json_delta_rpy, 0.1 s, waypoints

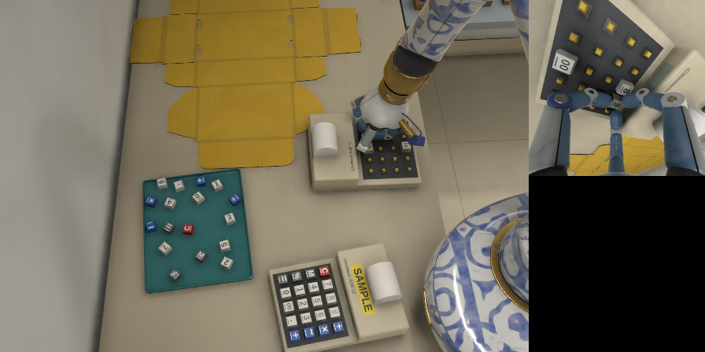R 264 -333 36, 20 0 -98, 98 0 20, 20, tips 0 -17 132, 15 8 132, -17 9 133. Base. Camera 453 251 974, 2 -48 -88, -100 4 -4

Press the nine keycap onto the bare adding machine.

{"arm": {"position": {"x": 0.2, "y": 0.3, "z": -0.1}, "rotation": {"roll": 0.1, "pitch": 0.1, "yaw": -0.6}, "grip": 0.17, "thumb": {"thumb_x": 0.0, "thumb_y": -1.4, "thumb_z": 0.2}, "index": {"index_x": 3.0, "index_y": 2.0, "index_z": 1.0}, "middle": {"middle_x": -0.9, "middle_y": 1.3, "middle_z": -0.5}}, "base": {"forward": 0.2, "left": -0.2, "turn_left": 0.0}}
